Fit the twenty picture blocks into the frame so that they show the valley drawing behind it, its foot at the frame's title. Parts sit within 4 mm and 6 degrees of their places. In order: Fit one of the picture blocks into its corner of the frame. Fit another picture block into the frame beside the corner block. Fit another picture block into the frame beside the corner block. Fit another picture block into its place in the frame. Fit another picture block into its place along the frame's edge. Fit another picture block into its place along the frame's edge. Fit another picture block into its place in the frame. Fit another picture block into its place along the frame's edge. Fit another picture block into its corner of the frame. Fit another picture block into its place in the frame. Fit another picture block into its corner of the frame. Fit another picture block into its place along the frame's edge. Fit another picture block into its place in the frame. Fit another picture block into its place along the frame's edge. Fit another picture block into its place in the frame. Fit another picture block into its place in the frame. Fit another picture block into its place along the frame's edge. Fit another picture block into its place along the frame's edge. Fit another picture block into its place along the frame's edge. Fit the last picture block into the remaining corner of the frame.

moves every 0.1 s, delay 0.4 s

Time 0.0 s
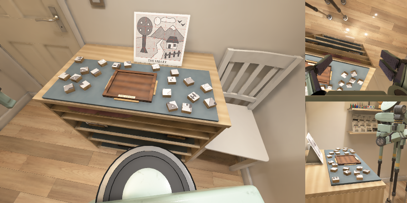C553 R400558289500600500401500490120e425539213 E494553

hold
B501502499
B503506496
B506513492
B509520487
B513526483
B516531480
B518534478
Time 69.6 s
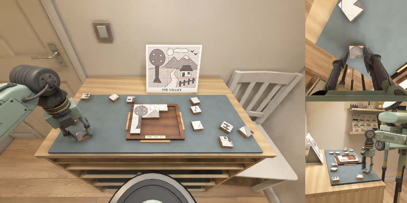C545 R431604310500600500578500563046e417558222 E500545

R500500500
hold
hold
R500498500
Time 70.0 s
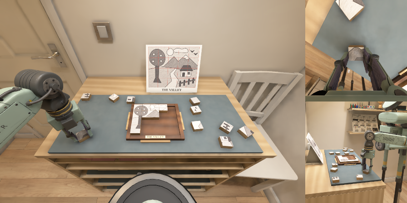C545 R431606310500600500578500563039e417558222 E500545

R500487500
R501476500
R509473502500502500500e502486506
R519478505500504500500e502484511
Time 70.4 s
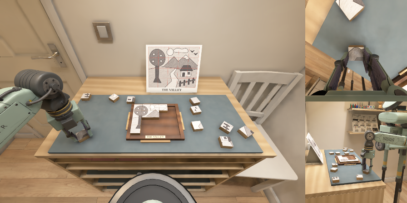C545 R431606310500600500578500563039e417558222 E500545

R536487511500508500500e500485520
R551494515500511500500e497490530
R562499517500514500500e497489539
R564500517500514499500e499488543
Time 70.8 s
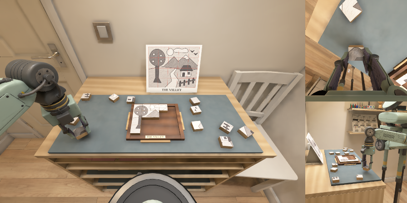C545 R431600310500600500578500563039e417555223 E500545

R566500518500515499500e502486550
R564500518500514499500e505486553
R565501518500515499500e509487558
R565502518500514499500e510501567
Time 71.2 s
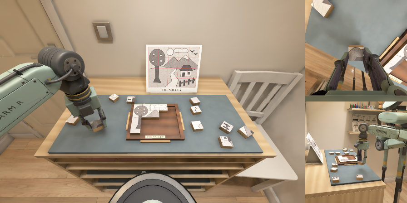C545 R451595316499600500586501550039e417549234 E500545

R564503518500514499500
R564503518500514499500
R563503518501514499500e527509569
R558503516501513499500e530510562
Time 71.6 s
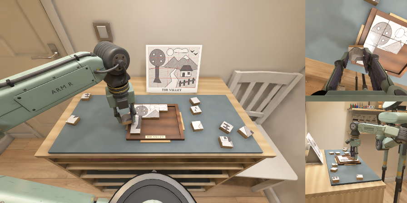C545 R478595323499600500595501531039e419543257 E500545

R545503513500510499500e527504545
R528502508500506500500e519497524
R513500504501503499500
hold
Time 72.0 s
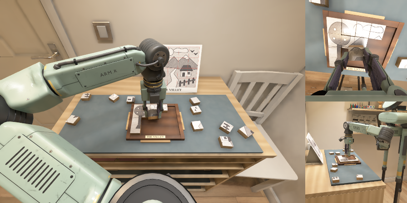C545 R505596331499600500599501511039e427544285 E500545

hold
hold
R499507501
R498513501
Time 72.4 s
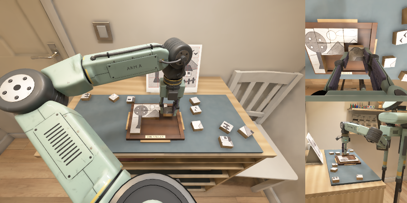C545 R518596334500600500600500500039e436545299 E500545

R499516501
R500514500
R500510501
R500506501500500500510
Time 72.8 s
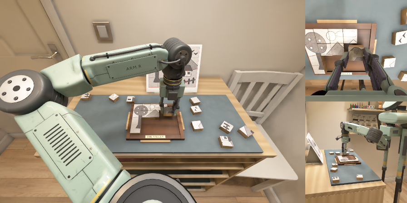C545 R518596335500600500600500500039e436545299 E500545

R500502501500500500507
hold
hold
R500500500500500502500
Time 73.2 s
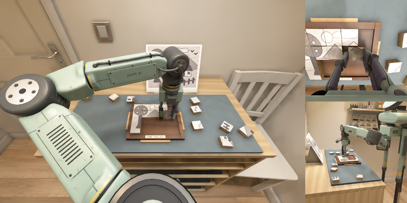C545 R518603335500600500600500500039e435549300 E500545

R501496500500500509500e515481508
R502493500500500514500e526471513
R498494501500500512500
R492498501
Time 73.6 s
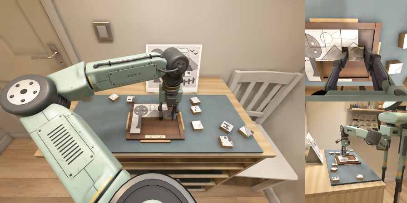C545 R518604335500600500600500500046e435549300 E500545

R487500501
R488500500
R493500500
hold
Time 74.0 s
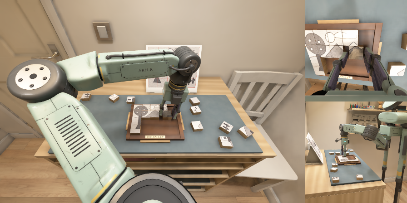C545 R518602335486599500599514500046e442541304 E500545

hold
R503496500
R506491500
R511490501500499499500
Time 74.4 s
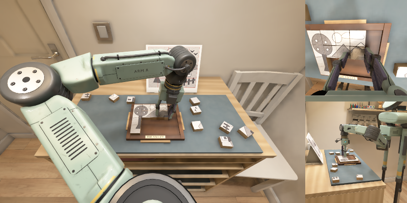C545 R514602336485599500599515500046e439542301 E500545

R517492503500498498500
R531495507500496497500e519508523
R543498510501494496500e527510530
R550501511501493495500e532506530
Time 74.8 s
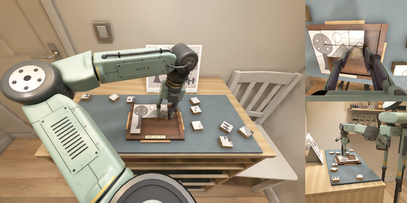C545 R515600336485599500599515500046e440542302 E500545

R551501511501492494500e534502526
R552501511501492494500e535500523
R549502511501493494500e533508523
R537503509501495495500e525516520
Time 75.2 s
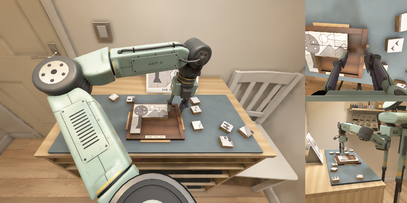C545 R529598339490599499599510507046e448543310 E500545

R524503506501497496500e516516514
R511502503
R503500501500499499500
hold
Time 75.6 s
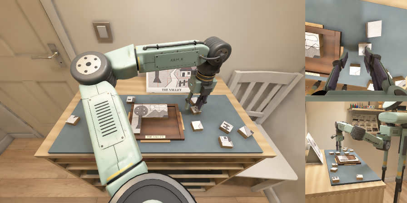C545 R550599343498600499598502518046e463544320 E500545

R499500500500500500500
R500501500
R500507499
R500513499
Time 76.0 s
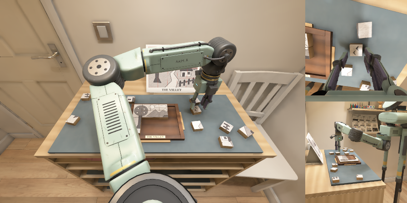C545 R554599344500600500598500520046e467548324 E500545

R500517500
R500515500500500500485
R500510500
hold
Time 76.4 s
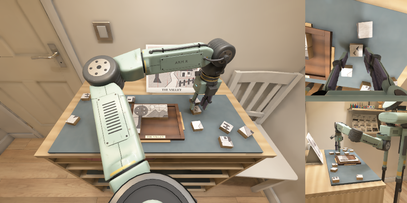C545 R554601344500600500598500520046e467549324 E500545

hold
hold
hold
hold
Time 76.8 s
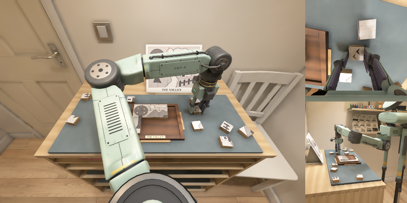C545 R554606344500600500598500520040e466552325 E500545

hold
R500498500
R500488500e501490497
R499478500500499500500
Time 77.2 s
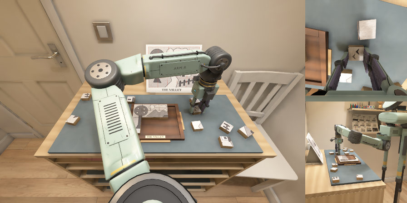C545 R554606344500600500598500520039e466552325 E500545

R495476500500493500500
R489481501500484500500
R478489502500470500500e482486485
R469495502500457500500e474494484
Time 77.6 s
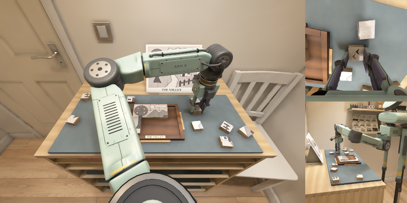C545 R554603344500600500598500520039e466551325 E500545

R463498502500449500500e470501483
R463500503500448500500e471498480
R463502503499448500500e472500480
R465502502499450500500e475504483
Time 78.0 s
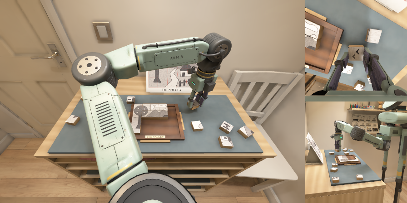C545 R547596345500600500587500549039e463545321 E500545

R474502502499463500500
R483502502500476501500
R492501501500488501500
R498500500
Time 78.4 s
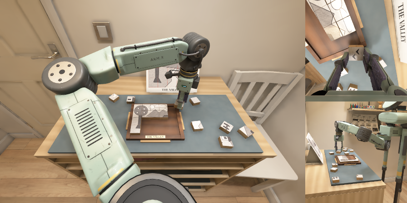C545 R534596346500600500539500592039e450545313 E500545

hold
hold
R500505500
R500511500
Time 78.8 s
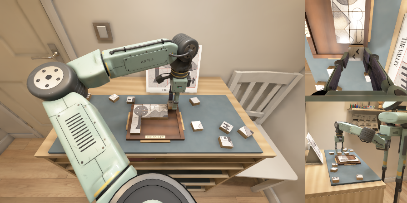C545 R526597346500600500500500600039e445546308 E500545

R499511500
R498508500
R498507500
R499508500
R500507501
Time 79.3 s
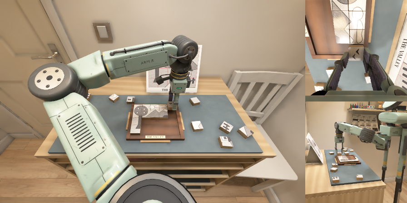C545 R526599346500600500500500600039e444547309 E500545

R500506502
hold
hold
hold
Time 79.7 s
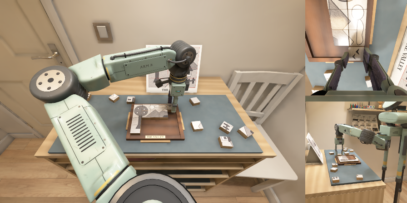C545 R525602346500600500500500600039e444549309 E500545

R500500500500500500510
R500500500500500500507
hold
hold
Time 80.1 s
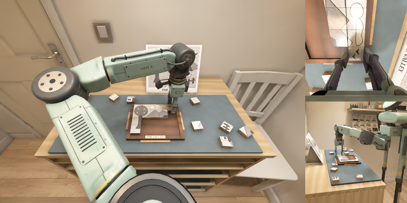C545 R525604347500600500500500600039e444550309 E500545

R500499500
R500492500e501493497
R501485499500499500500
R508484496500493500500
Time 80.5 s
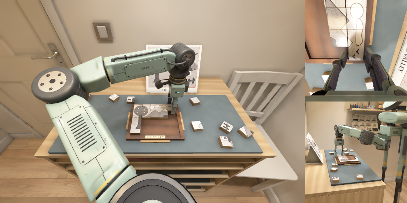C545 R525604347500600500500500600046e444550309 E500545

R519487492500485500500
R536492486500471500500e524494517
R551496479500460500500e534503528
R560500475500453500500e543496528
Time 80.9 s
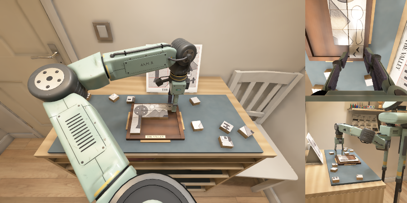C545 R526601347500600500499500600046e444547308 E500545

R561500475500451500500e548488523
R559500475500451500500e551495523
R561500475500450499500e556508526
R561502476500451499500e557510522
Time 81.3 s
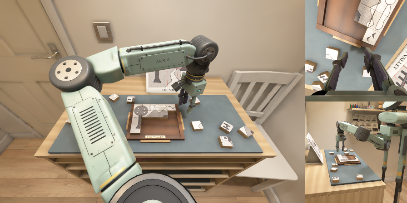C545 R539597341500600500463500593046e453545315 E500545

R563503474500449499500e562511519
R561503474500450499500e562504511
R559504476500452499500e560506507
R547503481500461499500e547503502
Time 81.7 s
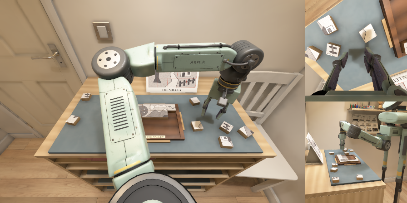C545 R567597330499600500408500539046e475543325 E500545

R531503487500474499500
R515501494501486499500
hold
R501500500
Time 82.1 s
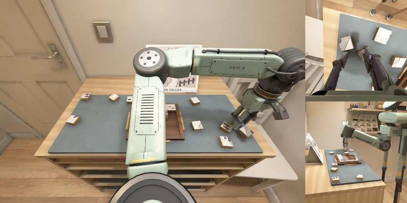C545 R592598319499600500404499472046e501546331 E500545

hold
R500501500
R500506501
R500512501
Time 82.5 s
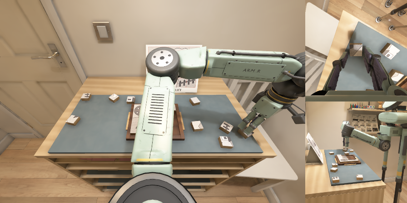C545 R598599317500600500410500455046e509545330 E500545

R500516500499500500500
R500516500499500500485
R500511500
hold
hold
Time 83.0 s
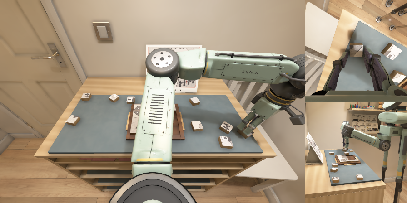C545 R598601317500600501410500456046e509547331 E500545

hold
hold
R500500500
R500490500
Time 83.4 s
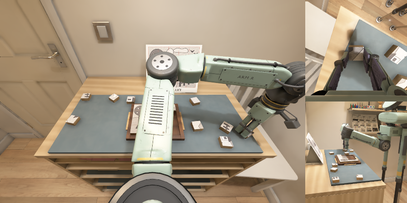C545 R598606317500600500410500456040e509549331 E500545

R499478500e499486495
R493473502500505500500e493485495
R484476504500513500500e485493498
R468486507500526500500e470505503
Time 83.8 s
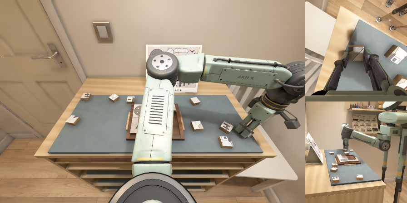C545 R598606317500600500410500456039e509549331 E500545

R453493510500538500500e455514505
R442498513500546500500e446519503
R438500514500549501500e443524500
R436501515500551501500e439514491
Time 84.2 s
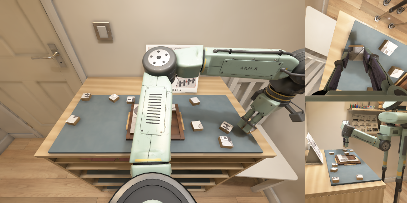C544 R596597317500600500408500460039e506545330 E500545

R436501514500552501500e437503482
R436501514500552501500e437498475
R436502514500552501500e440503472
R439504513500549501500e445504469
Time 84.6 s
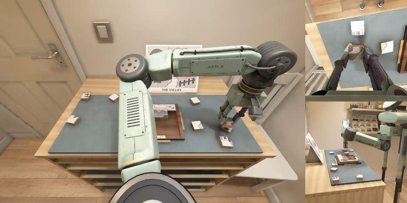C545 R573595322501600500403501523039e485552331 E500545

R441504513500548501500e448499464
R454503510500538501500e463500471
R469503507500525501500e477498479
R485502504500514501500e489497489
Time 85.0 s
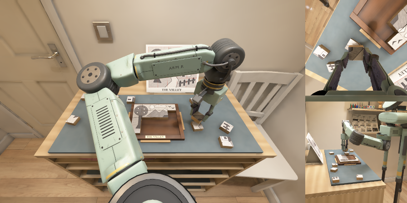C545 R547595328501600500444501583039e459554322 E500545

R495501501
hold
hold
R500505500
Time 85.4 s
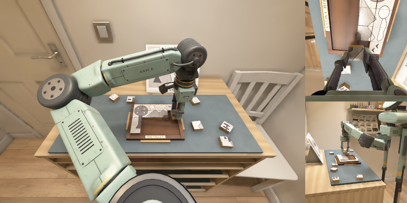C545 R527596332501600500495500600039e442555309 E500545

R500510500
R500511500
R499508500
R499507500
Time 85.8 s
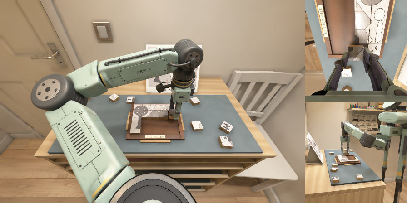C545 R526597332500600500500500600039e441554308 E500545

R500508500
R500508500
R500506500500500500510
R500503499500500500507
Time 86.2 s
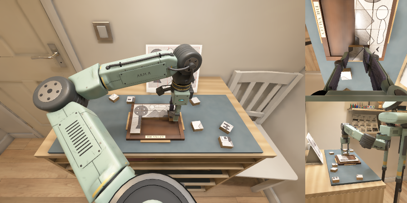C545 R526601332500600500500500600039e440556309 E500545

hold
R500500500
R500499500502500500500
R500496499509500500500
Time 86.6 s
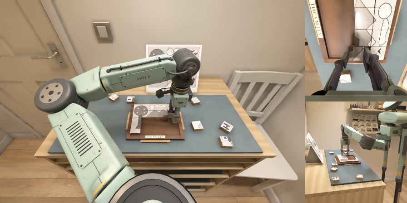C545 R526603332500600500500500600039e440558309 E500545

R500493498514500500500e493488489
R499494502511500500500
R499498508
R499501513501500500500
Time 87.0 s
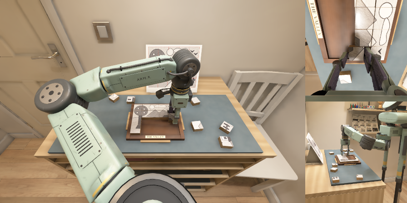C545 R526604332500600500500499600046e440558309 E500545

R500501512
R500500508
hold
hold
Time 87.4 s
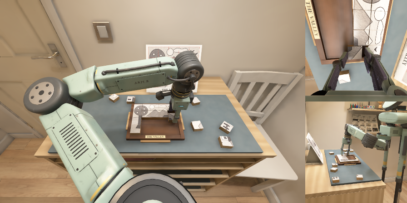C544 R525602333500599515500485599046e438555306 E500545

hold
R500495497
R501491495500501500500
R506490500499507500500
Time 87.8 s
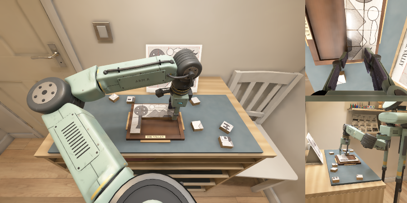C545 R525602337500599515500485599046e439555307 E500545

R513492508498515500500
R525495519497528501500e522504522
R535498527496539501500e533510531
R542500532495547502500e543512536
R543502533495549503500e547501531
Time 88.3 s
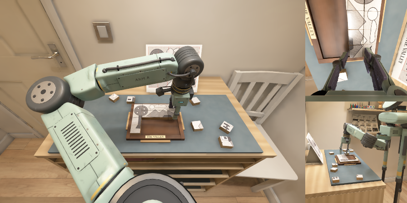C545 R526599336500599515501485599046e439555307 E500545

R542502532497548504500e548492525
R539502530498546504500e548495522
R529502523499535503500e537501516
R519503516500523502500e525502510
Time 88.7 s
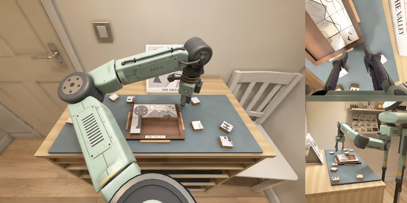C545 R537598344504600508545491589046e452558319 E500545

R509502508501511501500
hold
hold
hold
